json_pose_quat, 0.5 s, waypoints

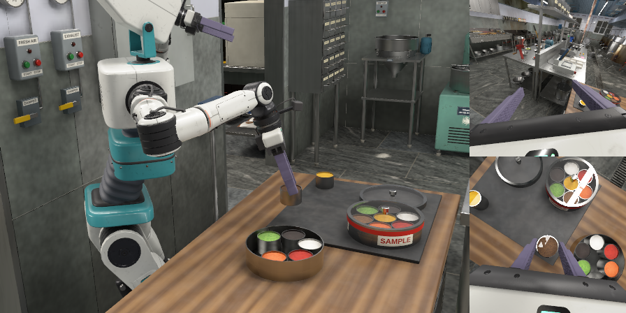R 379 -447 123, 32 -10 -94, -32 -95 -1, 56. L 415 231 454, 87 -35 -35, -26 -93 27, 128. Base. Camera -122 -1672 637, 26 91 -31, 96 -28 -3
{"right": {"position": [0.379, -0.447, 0.123], "rotation": [0.023, 0.973, -0.158, 0.168], "gripper": 0.056}, "left": {"position": [0.415, 0.231, 0.454], "rotation": [0.186, 0.821, -0.036, 0.539], "gripper": 0.128}, "base": [0.000, 0.000, 0.000]}

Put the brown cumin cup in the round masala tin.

{"right": {"position": [0.244, -0.593, 0.116], "rotation": [0.029, 0.970, -0.178, 0.164], "gripper": 0.047}}
